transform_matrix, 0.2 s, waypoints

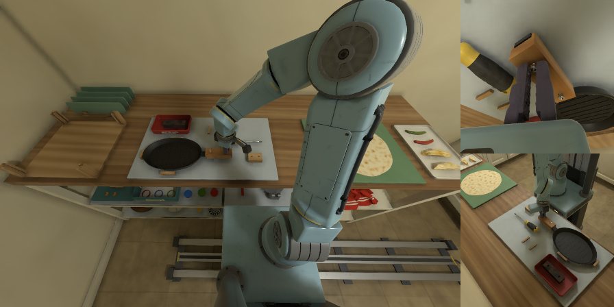R 372 205 72, 0 1 -100, -92 39 0, 8. Camera 11 185 590, 55 0 -83, 1 -100 0
matrix: -0.390 -0.921 0.001 0.372 -0.921 0.390 0.012 0.205 -0.011 0.003 -1.000 0.072; gripper: 0.008

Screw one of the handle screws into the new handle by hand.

matrix: -0.777 -0.630 -0.004 0.373 -0.630 0.777 0.003 0.206 0.001 0.005 -1.000 0.070; gripper: 0.000
